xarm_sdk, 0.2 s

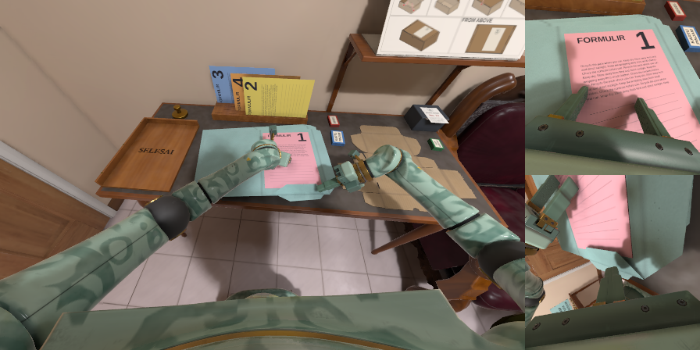R 453 -220 58, 1 74 -67, 4 -67 -74, 0. L 616 -92 45, 61 -30 -73, -43 -90 0, 80. Base. Head -3 54. Camera 152 -4 572, 58 -3 -81, -5 -100 0
right.set_servo_cartesian([452.8, -220.0, 58.0, -131.9, -2.4, 1.1])
right.set_gripper_position(0)
left.set_servo_cartesian([616.3, -91.7, 44.7, 179.8, -43.1, -25.6])
left.set_gripper_position(619)
base.move(0.0, 0.0, 0.0)
head.move(-2.9, 54.4)

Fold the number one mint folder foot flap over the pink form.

right.set_servo_cartesian([461.7, -267.0, 58.7, -132.2, -1.7, -7.1])
left.set_servo_cartesian([616.1, -91.4, 39.0, 179.1, -42.4, -25.1])
left.set_gripper_position(618)
base.move(-0.3, 0.0, 0.0)
head.move(-3.1, 54.3)
